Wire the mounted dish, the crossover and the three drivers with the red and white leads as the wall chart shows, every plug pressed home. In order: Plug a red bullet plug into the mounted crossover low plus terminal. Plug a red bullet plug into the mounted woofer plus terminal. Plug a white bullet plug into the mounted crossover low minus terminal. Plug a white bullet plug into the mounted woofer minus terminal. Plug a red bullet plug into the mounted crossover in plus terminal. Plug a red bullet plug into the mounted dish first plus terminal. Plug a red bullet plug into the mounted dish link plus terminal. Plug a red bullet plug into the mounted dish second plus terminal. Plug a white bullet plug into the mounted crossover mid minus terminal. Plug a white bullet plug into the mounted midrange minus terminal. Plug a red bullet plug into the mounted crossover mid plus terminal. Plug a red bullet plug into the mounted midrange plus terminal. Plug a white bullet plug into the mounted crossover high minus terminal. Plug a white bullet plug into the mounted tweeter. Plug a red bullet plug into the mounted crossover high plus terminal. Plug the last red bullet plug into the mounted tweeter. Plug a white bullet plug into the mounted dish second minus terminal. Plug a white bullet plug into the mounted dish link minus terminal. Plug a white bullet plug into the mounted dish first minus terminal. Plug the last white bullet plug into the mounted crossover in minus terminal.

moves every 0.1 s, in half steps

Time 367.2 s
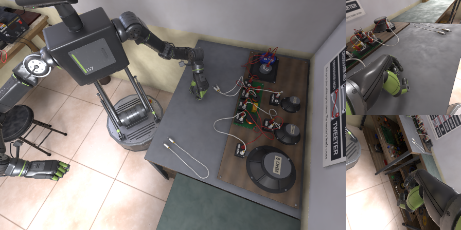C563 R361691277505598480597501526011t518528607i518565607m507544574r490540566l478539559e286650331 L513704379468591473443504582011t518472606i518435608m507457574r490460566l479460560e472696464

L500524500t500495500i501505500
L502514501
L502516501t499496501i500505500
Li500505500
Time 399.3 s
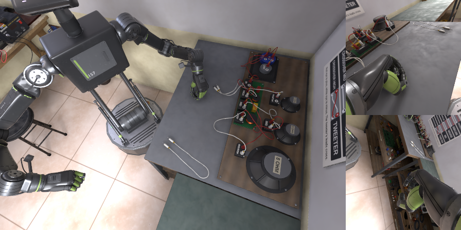C563 R382691266508598481592501540011t518528607i518565607m507544574r490540566l478539559e300651309 L513705379468591474443504582000t519461606i519446607m507457574r491459566l479461559e472693466

L502494501t499511501i498489500l500500501
L501484503t499508500m500500501
L507468505t500503500
L535444525i500499500
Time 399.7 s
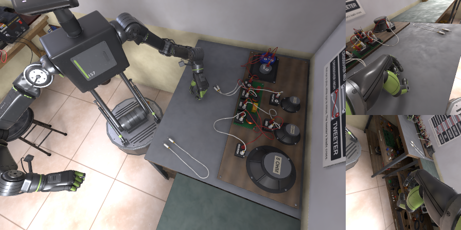C563 R382691266508598481592501540011t518528607i518565607m507544574r490540566l478539559e300651309 L513701380468591474443504582011t517472607i518435608m507457574r491459566l479461560e474691466

L561428546t500499500
L551442538
L527470519
L509490506
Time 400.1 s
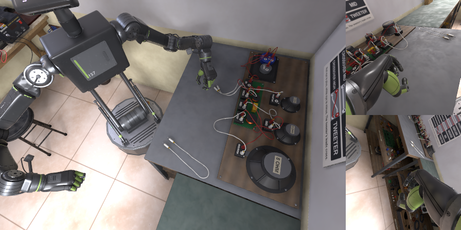C563 R382691266508598481592501540011t518528607i518565607m507544574r490540566l478539559e300651309 L522690387468591474443504582011t517472607i518435608m507457575r491459566l479461560e481685468

hold
hold
hold
hold
R520496508510508497500 L513490501503510493500
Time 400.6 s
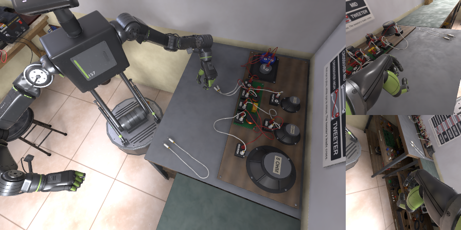C563 R382691266508598481592500539011t518528607i518565607m507544574r490540566l478539559e300651309 L523690387468591474444504583011t517472607i518435608m507457575r491459566l479461560e481685468

R546492521521516491500 L527480502507522481500
R573490532535524488500 L542470502514536471500
R594488540544528488500 L553464502519544464500
R608486543549530490500 L559458502518548460500
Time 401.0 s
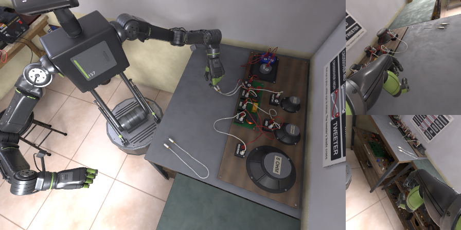C563 R399688275514599506597485520011t518528607i518565607m507544574r490540566l478539559e308657306 L533684388485598491470504595011t517472607i518435608m507457575r491459566l479461560e492675467

R612486548551528492500 L561458503518548460500
R613486550549526496500 L559458504518548460500
R615486551548524500500 L558458506518548460500
R615486551544522503500 L556460505518550460500
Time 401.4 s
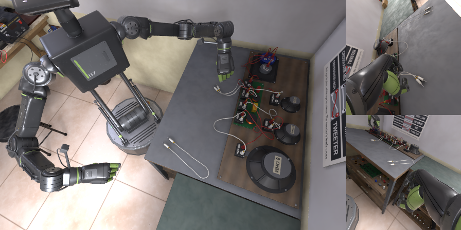C563 R424686286519590538598481495011t518528607i518565607m507544574r490540566l478539559e325666301 L547675389514599506506494600011t517472607i518435608m507457575r491459566l479461560e503661463

R615486551541520506500 L556460505519550458500
R613486552537518511500 L555460507517548457500
R615486553533518513500e599502490 L557458508516548459500
R614486555529518514500e598492492 L556460510518548460500
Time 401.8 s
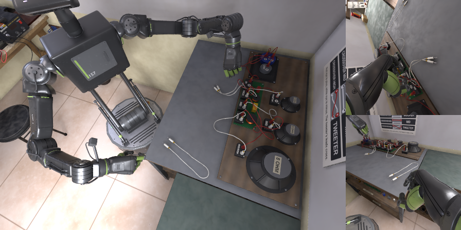C563 R449683298518579558597494478011t518528607i518565607m507544574r490540566l478539559e346669299 L561667391545589507536475590011t517472607i518435608m507457575r491459566l479461560e508653457

R616486555526518517500 L553464508518548462500
R614484555521520517500 L539472505515536469500
R612484554515522517500 L523482503510522480500
R611484556509522515500 L509488504504512489500
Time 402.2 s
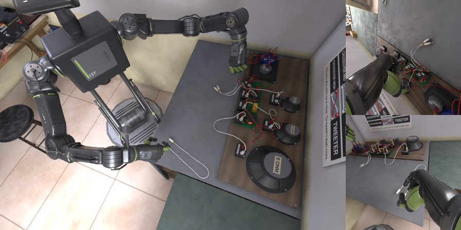C563 R475680310517573567593511465011t518528607i518565607m507544574r490540566l478539559e369665300 L569662391562578503549458577011t517472607i518435608m507457575r491459566l479461560e510649454

R613484556506524513500 L501492503
R611484556502526512500
R611482556500528511500 L496496499500500500500
R610482558496530505500
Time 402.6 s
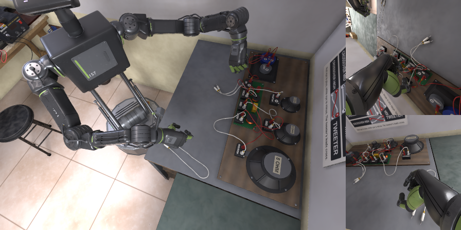C563 R500677323523573564583520448011t518528607i518565607m507544574r490540566l478539559e391658307 L570661391563577502549458576011t517472607i518435608m507457575r491459566l479461560e510649454

R605484555493528501500e585444545
R580486543494522500500e563438532 L497498501
R549488524494516498500e537456521
R522494511e519476512
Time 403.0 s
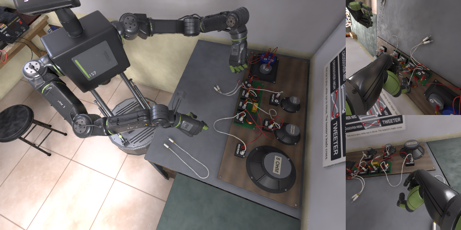C563 R515675331531576558575517436011t518528607i518565607m507544574r490540566l478539559e405648314 L570661392563577502549458576011t517472607i518435608m507457575r491459566l479461560e510649454

R507496503499504497500e509484504
hold
R498498499
R498498499498500499500
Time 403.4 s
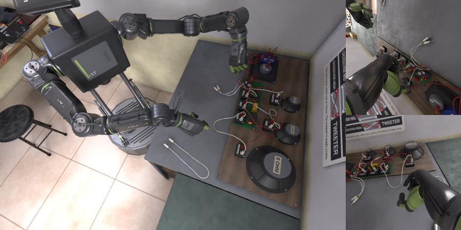C563 R516675331532576557575517436011t518528607i518565607m507544574r490540566l478539559e406646314 L570661391563577502549458576011t517472607i518435608m507457575r491459566l479461560e510649454

hold
hold
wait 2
R494498500 L496496500
R492498499 L494494500
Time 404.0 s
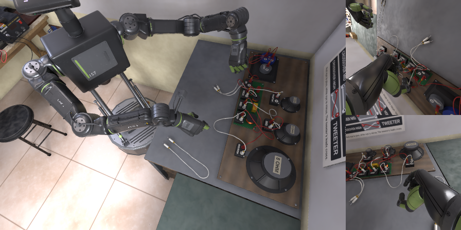C563 R516675330532576557575516436011t518528607i518565607m507544574r490540566l478539559e405646314 L570661391563577502549458576011t517472607i518435608m507457575r491459566l479461560e510649454

hold
L496496500
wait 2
B500500497
B500501486
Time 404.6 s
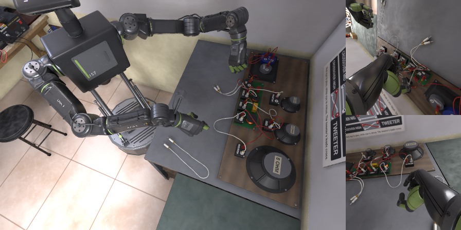C563 R516675330532576557575516435011t518528607i518565607m507544574r490540566l478539559e405646314 L569661391563577502550458576011t517472607i518435608m507457575r491459566l479461560e511649454

B500502468
B501504451
B501505441
B501505439
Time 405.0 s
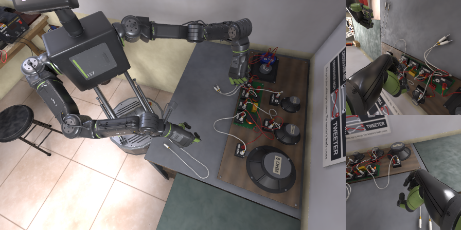C563 R506675315539576552566516426011t518528607i518565607m507544574r490540566l478539559e394646313 L567661368563577494559458569011t517472607i518435608m507457575r491459566l479461560e517649438

B501504443
B501503454
B500502471
B500501488
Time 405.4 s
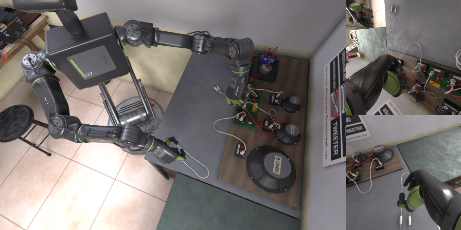C563 R493675300546576546555516418011t518528607i518565607m507544574r490540566l478539559e382646313 L561661344561577485568458560011t517472607i518435608m507457575r491459566l479461560e521649421

hold
hold
hold
hold
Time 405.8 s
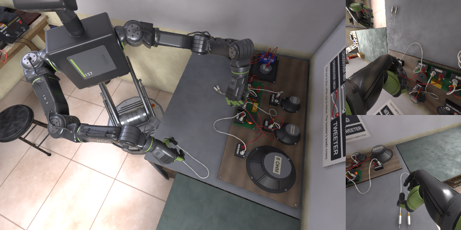C563 R493675300546576546555516418011t518528607i518565607m507544574r490540566l478539559e382646314 L561661344561577485568458560011t517472607i518435608m507457575r491459566l479461560e521649420

hold
hold
L505500509494490504500
L517504516488476508500
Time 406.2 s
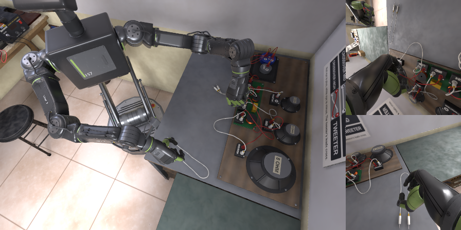C563 R493675300546576546555516418011t518528607i518565607m507544574r490540566l478539559e382646314 L562662345560578486566461565011t517472607i518435608m507457575r491459566l479461560e521649421

L529508525482462512500
L537512532477452514500
L541512536474448516500
L544512540474448517500
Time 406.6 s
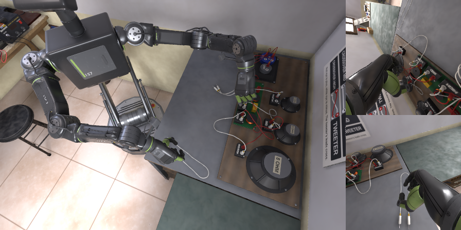C563 R493675300546576546555516418011t518528607i518565607m507544574r490540566l478539559e382646314 L570665352555584493541480589011t517472607i518435608m507457575r491459566l479461560e520650430

L546512540475446518500
L546512540476448516500e490520526
L546512540474448516500
L548514541474446516500
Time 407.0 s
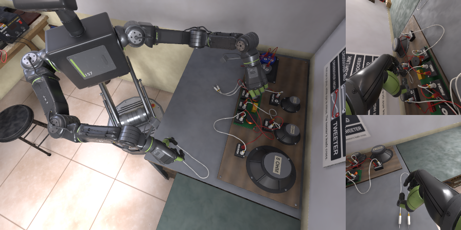C563 R493675300546576546555516418011t518528607i518565607m507544574r490540566l478539559e382646314 L581669361545589496505502600011t517472607i518435608m507457575r491459566l479461560e518654437

L548512541476446516500
L547512543475446518500
L547512543474448516500
L546514540474448516500
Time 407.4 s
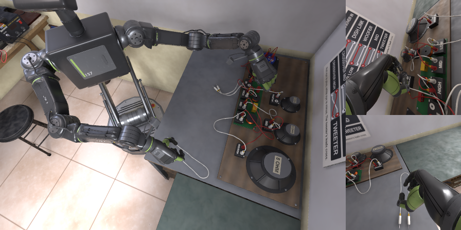C563 R493675300546576546555516418011t518528607i518565607m507544574r490540566l478539559e382646314 L591672370534594494465518592011t517472607i518435608m507457575r491459566l479461560e515660439

L544512540476448516500
L544512540476446516500
L541514538476446516500
L541514538476446516500
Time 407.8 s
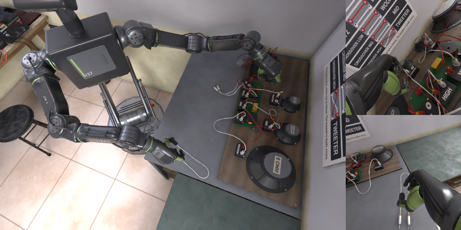C563 R493675300546576546555516418011t518528607i518565607m507544574r490540566l478539559e382646314 L600676378524597489429525566011t517472607i518435608m507457575r491459566l479461560e514663438

L537512537476448516500
L535514536474448516500
L532514532474446516500
L531514530475446518500
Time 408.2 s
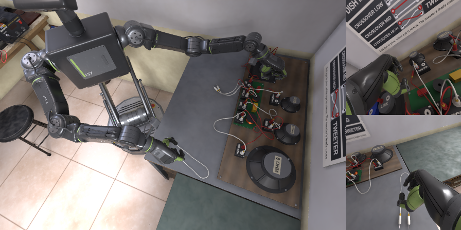C563 R493675300546576546555516418011t518528607i518565607m507544574r490540566l478539559e382646314 L608680385517596478407523528011t517472607i518435608m507457575r491459566l479461560e513666434

L528514526475448518500
L523516524476448516500
L517516522476446516500
L514516519477448514500
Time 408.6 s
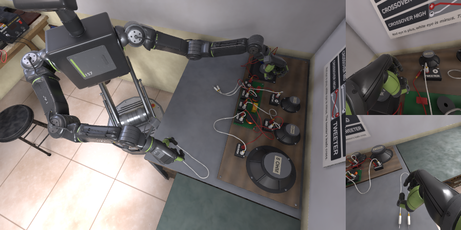C563 R493675300546576546555516418011t518528607i518565607m507544574r490540566l478539559e382646314 L613685389515593467401511487011t517472607i518435608m507457575r491459566l479461560e514666429

L508512512482460512500
L503506508488474508500
L500500504494488504500
L499498502497496501500
